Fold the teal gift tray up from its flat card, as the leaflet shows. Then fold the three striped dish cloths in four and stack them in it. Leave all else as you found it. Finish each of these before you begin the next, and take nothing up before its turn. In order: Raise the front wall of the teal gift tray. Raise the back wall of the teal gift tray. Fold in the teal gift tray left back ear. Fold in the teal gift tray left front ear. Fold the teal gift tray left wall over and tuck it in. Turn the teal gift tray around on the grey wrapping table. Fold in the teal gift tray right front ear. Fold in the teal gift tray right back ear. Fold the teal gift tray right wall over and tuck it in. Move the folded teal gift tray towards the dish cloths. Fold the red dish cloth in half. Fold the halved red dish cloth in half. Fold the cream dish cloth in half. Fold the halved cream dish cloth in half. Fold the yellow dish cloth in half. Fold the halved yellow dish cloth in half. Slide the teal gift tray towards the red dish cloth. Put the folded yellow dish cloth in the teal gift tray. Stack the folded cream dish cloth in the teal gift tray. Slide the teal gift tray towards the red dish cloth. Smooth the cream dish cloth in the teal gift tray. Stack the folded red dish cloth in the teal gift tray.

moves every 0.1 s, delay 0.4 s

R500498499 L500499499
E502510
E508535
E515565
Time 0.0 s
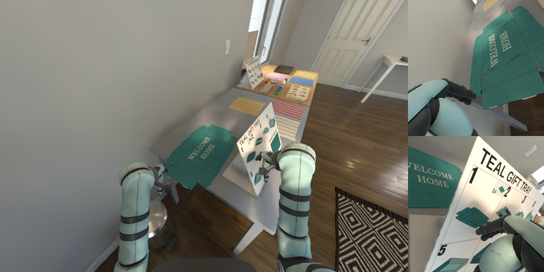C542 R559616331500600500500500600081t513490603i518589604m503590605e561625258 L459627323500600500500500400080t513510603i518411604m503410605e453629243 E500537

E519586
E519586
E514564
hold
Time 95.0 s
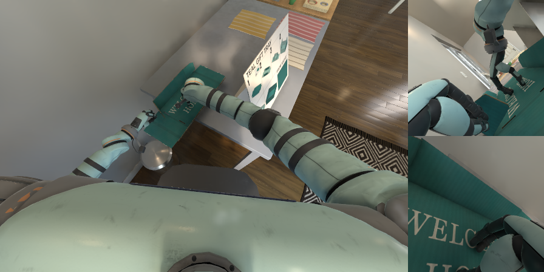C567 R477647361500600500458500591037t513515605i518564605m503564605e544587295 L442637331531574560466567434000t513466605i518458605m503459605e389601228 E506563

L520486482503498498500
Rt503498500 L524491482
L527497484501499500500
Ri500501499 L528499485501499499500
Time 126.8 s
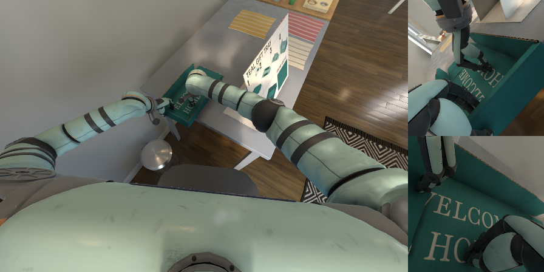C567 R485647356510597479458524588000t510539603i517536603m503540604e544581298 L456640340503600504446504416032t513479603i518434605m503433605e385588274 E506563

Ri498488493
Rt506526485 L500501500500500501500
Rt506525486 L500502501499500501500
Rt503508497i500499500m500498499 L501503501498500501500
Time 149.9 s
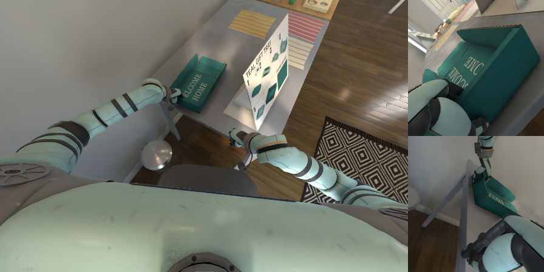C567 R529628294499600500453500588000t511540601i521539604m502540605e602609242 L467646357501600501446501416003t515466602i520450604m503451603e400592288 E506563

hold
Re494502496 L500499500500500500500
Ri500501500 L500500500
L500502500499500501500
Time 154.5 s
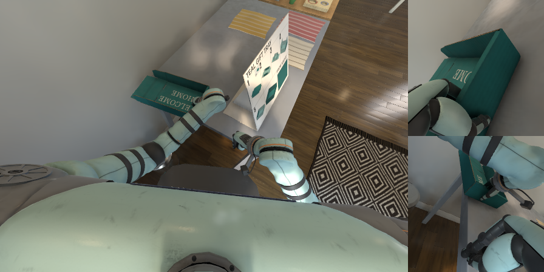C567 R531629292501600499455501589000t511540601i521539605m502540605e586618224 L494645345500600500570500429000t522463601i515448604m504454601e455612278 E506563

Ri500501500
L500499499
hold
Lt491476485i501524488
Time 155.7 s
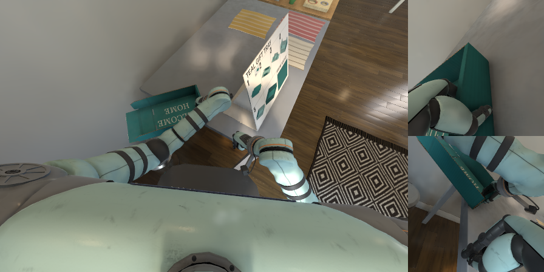C567 R531629292501600499455501589000t511540601i521539604m502540605e586618224 L497645345500600499575500434000t529457599i515450604m504461600e459610281 E506563

hold
L499499503500501500500
L498498507e494495510
L497498509501502500500t491476484i501526487m500502499e491494513
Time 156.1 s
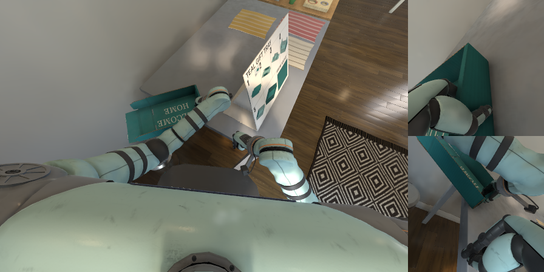C567 R531629292501600499455501589000t511539601i521539604m502540605e586618224 L497645345500600499575500434000t529457599i515450604m504461600e459610281 E506563

L497499509e492494512
L497499509500502499500
L497498509
L497498509500502500500
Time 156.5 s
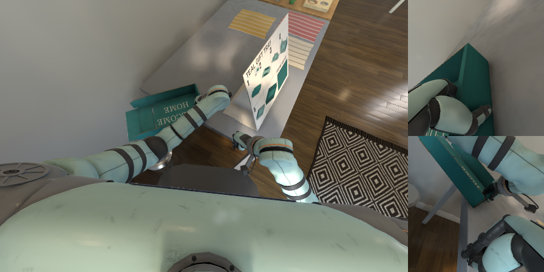C567 R531629292501600499455501589000t511539600i521538604m502540605e586618224 L496645348500600500574500433000t529457599i515450604m504461600e457608284 E506563

L497499508500502500500
L499499507501503499500
L500498507501504500500
L501498506500505500500
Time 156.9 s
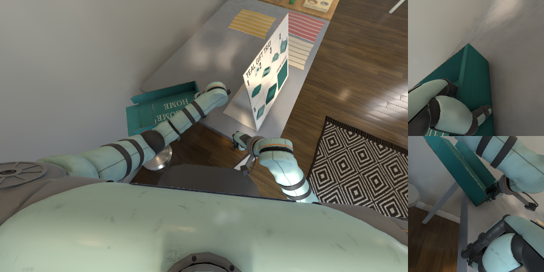C567 R531629292501600499455501589000t511539600i521538604m502540605e586618224 L495645352500600500572500431000t529457599i516450605m504462599e455607287 E506563

L502499506500505499500
L502499506500505499500
Rm500502501 L501498506500505500500
Ri502502501 L501498506500505500500
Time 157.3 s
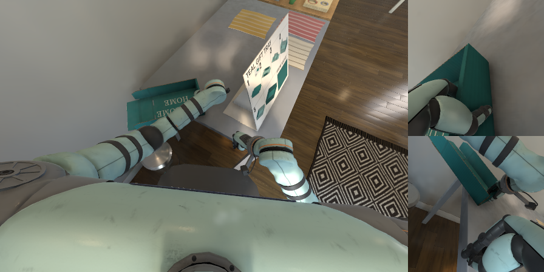C567 R531629292501600499455501589000t511539600i521538604m502540605e586618224 L495645356500600500569500428000t529457599i516450605m504462599e454605290 E506563

L502499505500504499500
L502499505501504499500
Ri500501500 L501498505501505500500
L500498503
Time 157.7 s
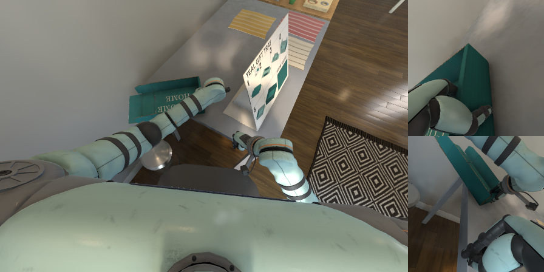C567 R531629292501600499455501589000t511539600i521539604m503540605e586618224 L496645359500600500563500422000t529457599i516450605m504462599e453602293 E506563

hold
L500499500500500499500
hold
hold
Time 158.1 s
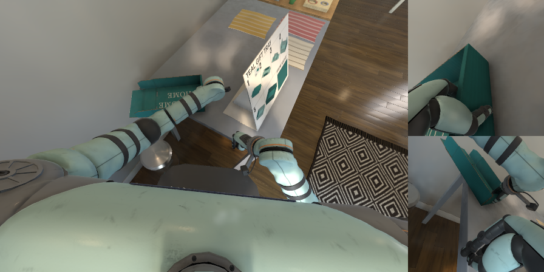C567 R531629292501600499455501589000t511539600i522540605m503540605e586618224 L497645361499600500558500419000t529457599i516450605m504462599e452601295 E506563

Ri499499500
hold
Ri499499499 L500498498
hold
hold
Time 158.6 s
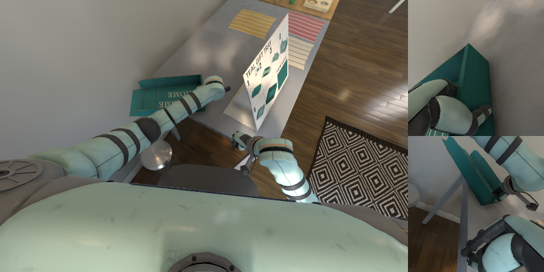C567 R531629292501600499455501589000t511539600i522540605m503540605e586618224 L497645362500600500558500419000t529457599i516450605m504462599e452601295 E506563

hold
Lt496487493i501514495
Lt499500500i500501500
Ri499499500 L500499499t500501500i500499500m500499500
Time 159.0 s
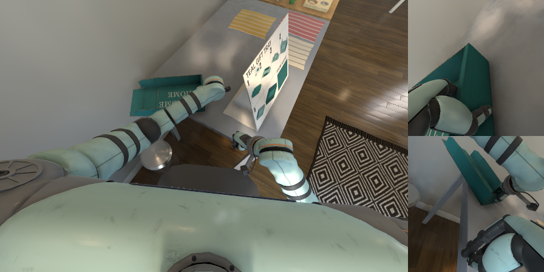C567 R531629292501600499455501589000t511539600i521540604m503540605e586618224 L497645361500600500558500419000t529457599i516450605m504462599e452601295 E506563

Lt499501500i500499500m500498500
Lt499501500i500498500m500497501
Lt499502500i500498500m500496501
Lt492511503i501495500m499491503
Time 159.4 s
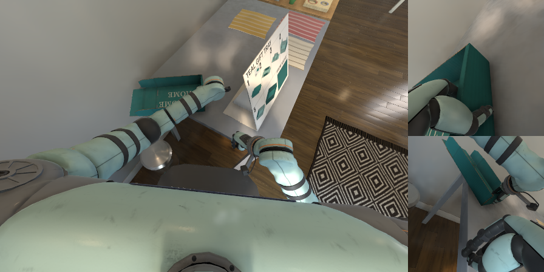C567 R531629292501600499455501589000t511539600i521540604m503540605e586618224 L497645361500600500558500419000t530459600i515449605m504462599e452601295 E506563

Lt489516504i501494500m499489504
Lt488518504i502494499m500490504
Lt483515502i502496500m500493503
L499499499t485510501i502498500
Lt494494499i501502500m500500501
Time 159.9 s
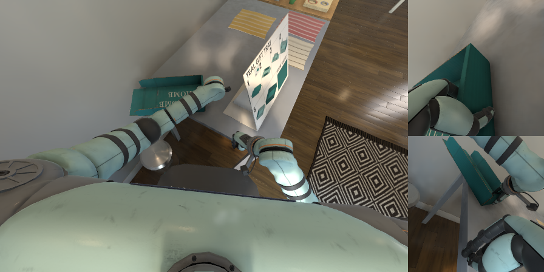C567 R531629292501600499455501589000t511539600i521540605m503540605e586618224 L498645361500600500558500419000t529462600i515446605m504457600e452601295 E506563

Ri499498499 Lt504478495i500509499m500504499
L499499499t509466488i499517496m501508497
Lt503487496i500507498m500503498
Lt495514502i500496500m500496501
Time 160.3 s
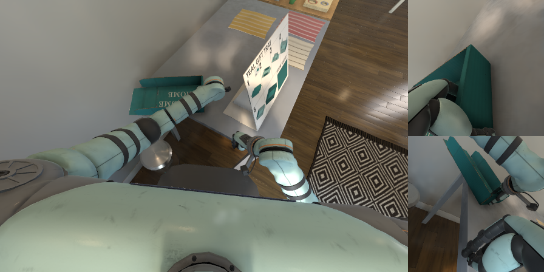C567 R531629292501600499455501589000t511539600i521540605m503540605e586618224 L498645361500600500558500419027t511482604i517439605m503447605e452601295 E506563

Lt493518503i501494500m499494501
Lt494516503i500494501m500494502
Rm500501500 Lt498511501i500493501m500491501
Lt500508500i500493500m500489501
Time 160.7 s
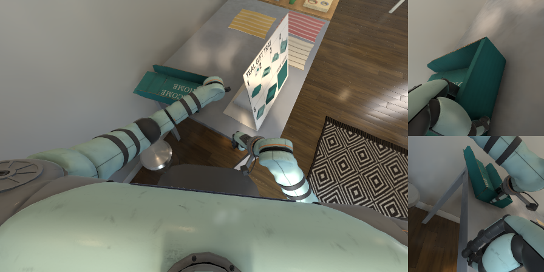C567 R531629292501600499455501589000t511539600i520540604m503540605e586618224 L497646361500600500558500419005t517465601i517444605m504451603e452601295 E506563

Lt501505500i500496500
Li500499500
Lt501500500i500501500m500498500
hold
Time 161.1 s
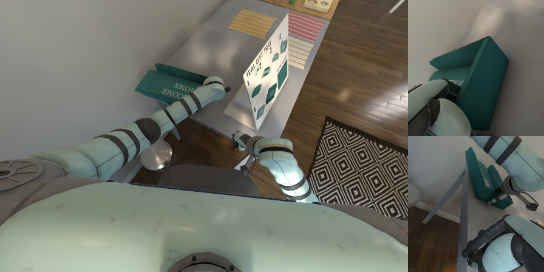C567 R531629292501600499455501589000t511539600i520540604m503540605e586618224 L497646361500600500558500419029t511483605i517437605m503444605e452601295 E506563

Li500501500
hold
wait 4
L499494499
L499486499
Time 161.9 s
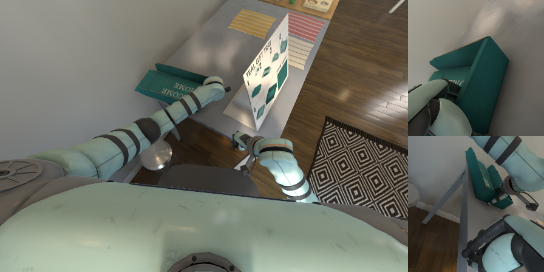C567 R531629292501600499455501589000t511539600i520540604m503540605e586618224 L497646361500600500558500419039t512487604i517434605m503435605e452601295 E506563

Ri500499499 L498480499e498498503
L498478499
L499478499
Ri499499500 L499478499
L498478499
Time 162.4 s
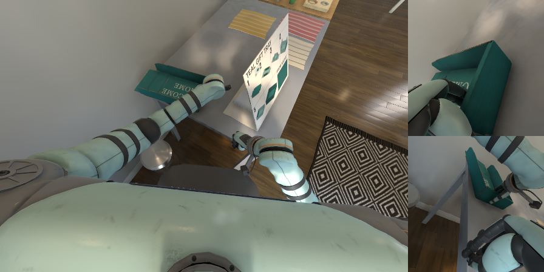C567 R531629292501600499455501589000t511539600i520540604m503540605e586618224 L497642361500600500558500419039t512487604i517434605m503435605e452601295 E506563

L498478499
L499483499
Rm499502501 L499492499
L499497499
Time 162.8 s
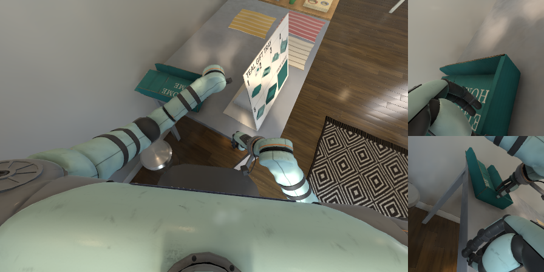C567 R531629292501600499455501589000t511539600i521540604m503540605e586618224 L497632361501600500558500419039t512487604i517434605m503435605e452601295 E506563

hold
hold
L487499493500505500500e482505497
Rm500501501 L474499487500510500500e465511492
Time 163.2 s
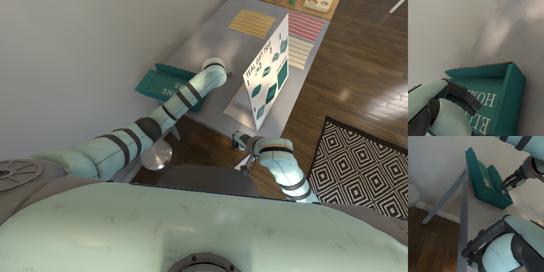C567 R531629292501600499455501589000t511539600i520540604m502540605e586618224 L496627361500600500558500419039t512487604i517434605m503435605e453600295 E506563

L469498485500512500500e461512490
L469499485500512500500e461509490
L469499485500511500500e460506489
L469499485500511501500e459502489
L470499486499512501500
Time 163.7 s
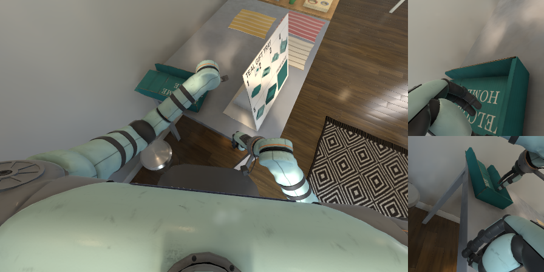C567 R531629292501600499455501589000t511539600i520540604m502540605e586618224 L489627358500600500550500413039t512487604i517434605m503435605e441604292 E506563

L470499486499512500500
L470499485500511500500
Ri499498499 L470499485500511500500
L470498486499511500500
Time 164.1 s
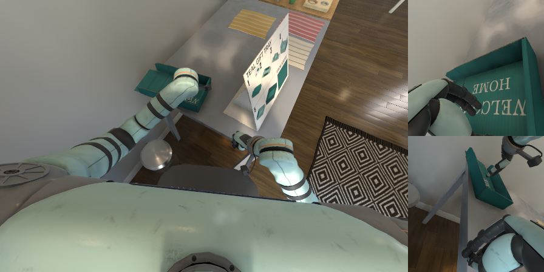C567 R531629292501600499455501589000t511539600i520540604m502540605e587618224 L478627352500600501536501407039t512487604i517434605m503435605e428606288 E506563

L472498487499511500500
L483499491500507500500
hold
hold
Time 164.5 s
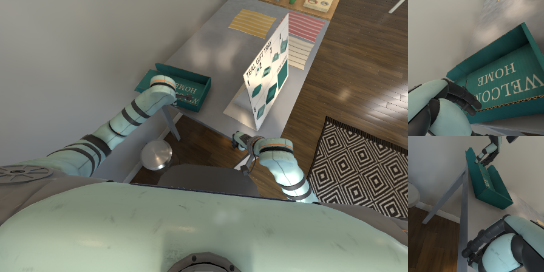C567 R531629292501600499455501589000t511539600i520540604m502540605e587618224 L465627346500600501519501402039t512487604i517434605m503435605e410604281 E506563

hold
hold
hold
L497499508500506500500
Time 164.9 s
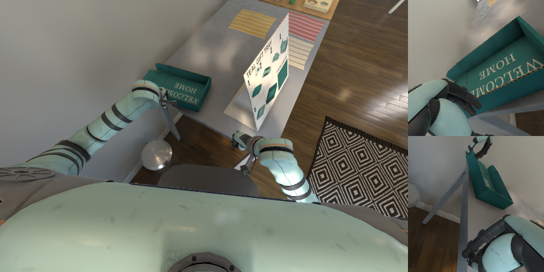C567 R532629293501600499455501589000t511539600i520540604m502540605e587618225 L457627342500600501508501400039t512487604i517434605m503435605e400600277 E506563

L494499517500512500500
L492500520500514500500
L492499520500515500500
L492499520500515500500
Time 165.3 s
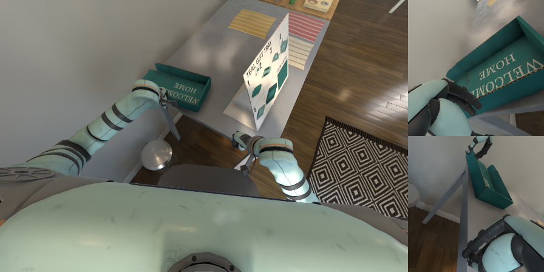C567 R531629292501600499455501589000t511539600i520540604m502540605e587618224 L457627343500600500507500400039t512487604i517434605m503435605e398599277 E506563

L492499520500514500500
L492499519500514500500
L493500518501514499500
L495507511501508499500
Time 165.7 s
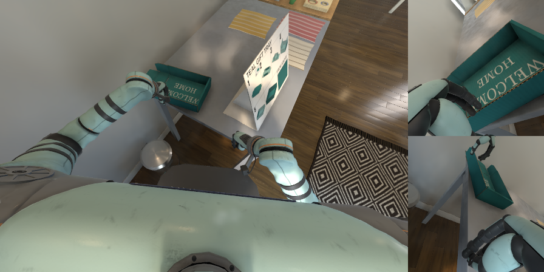C567 R531629292501600499455501589000t511539600i520540604m502540605e587618224 L454628351500600500488500401039t512487604i517434605m503435605e395594280 E506563

L499513503
L501516499
L501517499
L500517499
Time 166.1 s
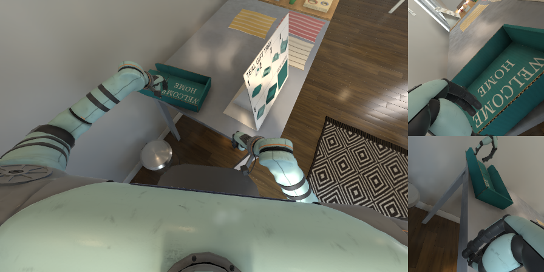C567 R531629292501600499455501589000t511539600i520540604m502540605e587618224 L451628360500600500466499406039t512487604i517434605m503435605e393588284 E506563

L500516498
L500509499
Ri500499499
L501499499
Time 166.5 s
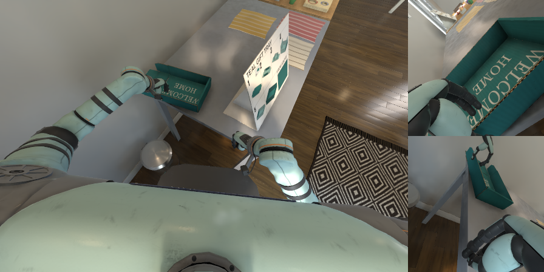C567 R531629292501600499455501589000t511539600i520540604m502540605e587618224 L450636361500600500465500406039t512487604i517434605m503435605e395591283 E506563

Lt501497500i500503500m500503500
Lt501495500i500505500m500505500
Li500505500m500505500
Ri499499500 L500498499t500496500i500505500m500505500
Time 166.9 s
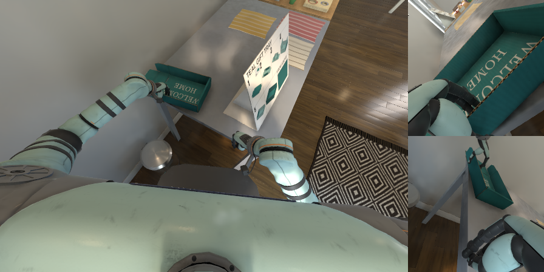C567 R531629292501600499455501589000t511539600i520540604m502540605e587618224 L450641361500600500465500406039t512487604i517434605m503435605e396593282 E506563

Lt500496500i500505500m500505500
Li500505500m500505500
Rm501501500 Lt500496500i500505500m500505500
Lt500496500i500505500m500505500
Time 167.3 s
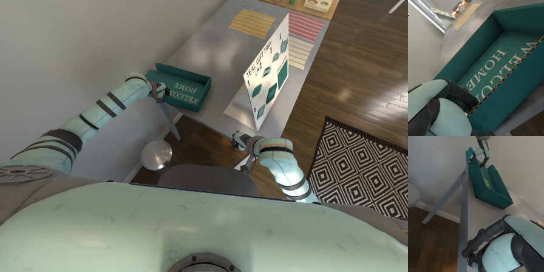C567 R531629292501600499455501589000t511539600i520540604m502540605e587618224 L450641361500600500465500406029t513482604i517440605m503440605e396593282 E506563

Lt500496500i500505500m500505500
Lt500496500i500505500m500505500
Lt500496500i500505500m500505500
Lt500496500i500505500m500506500
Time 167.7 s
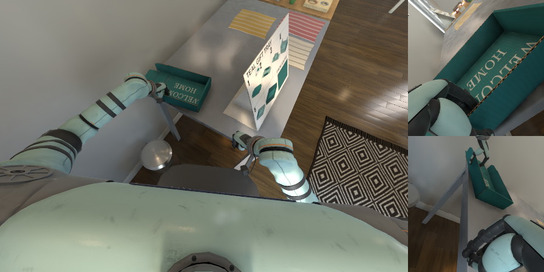C567 R531629292501600499455501589000t511539600i520540604m503540605e587618224 L450641361500600500465500406019t513478604i517446605m503446605e396593281 E506563

Lt500496500i500506500m500506500
Lt500495500i500506500m500506500
Lt499495500i500505500
Lt499495500
